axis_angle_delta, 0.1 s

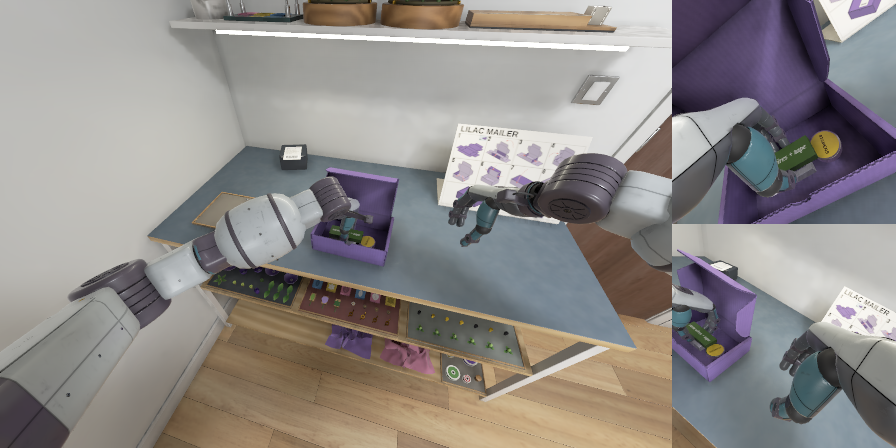R 618 -315 1007, 1 20 -98, 100 -3 0, 50, tips 21 23 153, 30 93 155, 6 93 155. L 745 -36 864, 0 0 -100, -96 29 0, 40, tips 21 -28 153, 30 -88 154, 6 -89 154. Base. Head 0 45. Camera 197 0 1446, 71 0 -71, 0 -100 0

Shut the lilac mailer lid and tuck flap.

right position: 0.6 0.0 -0.3; rotation: 0.89 0.00 0.45 1.1; gripper: 4.6; thumb: 0.0 0.4 0.0; index: 0.0 -0.2 0.0; middle: 0.0 -0.1 0.0
left position: 0.0 0.0 1.2; gripper: 4.1; thumb: 0.0 0.0 0.0; index: 0.0 0.0 0.0; middle: 0.0 0.1 0.0
head: -0.1 0.0
